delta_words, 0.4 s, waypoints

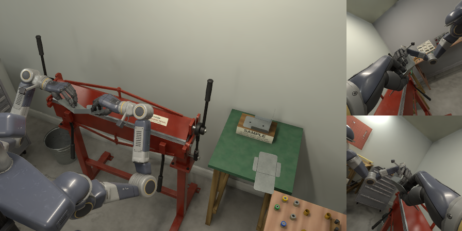R -335 911 972, -68 70 21, -62 -70 36, 0, tips 17 42 122, 21 58 127, 4 54 127, -12 43 120, -27 47 109. L -456 917 1019, 56 75 -34, -73 65 23, 2, tips 17 -42 122, 22 -62 128, 1 -55 128, -12 -46 120, -28 -49 109. Base. Camera 1945, 0 69 72, 100 0 0

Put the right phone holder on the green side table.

R left 13 down 18 away 3 tipnear 5 ccw 3 tipright 12t502529487i498477490m501487494r500499500l499500500 L right 11 down 23 near 7 tipaway 6 cw 3 tipleft 15 close 2t502472488i497527489m503516492r500501499l500500500
